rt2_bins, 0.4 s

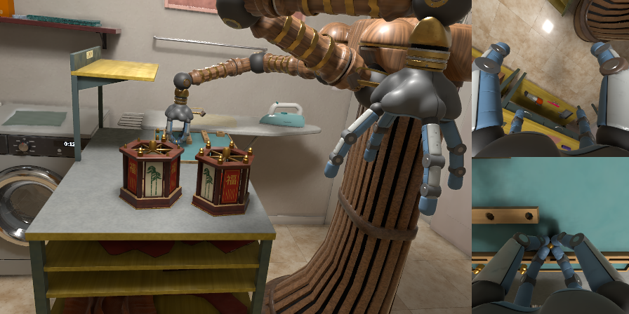R 703 -410 30, 5 1 -100, 58 82 3, 13, tips 0 -16 179, 16 0 178, 0 17 179, -16 0 178. L 202 655 341, 0 0 -100, 0 -100 0, 195, tips 0 110 179, 110 0 179, 0 -110 179, -110 0 179. Base. Camera 511 1218 544, -6 -94 -33, -99 2 10

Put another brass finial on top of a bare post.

0 128 128 128 128 128 128 255 128 132 126 123 128 125 127 123 125 133 128 125 128 128 128 128 128 128 0 128 128 128 128 128 128 128 128 128 128 128 128 128 128 128
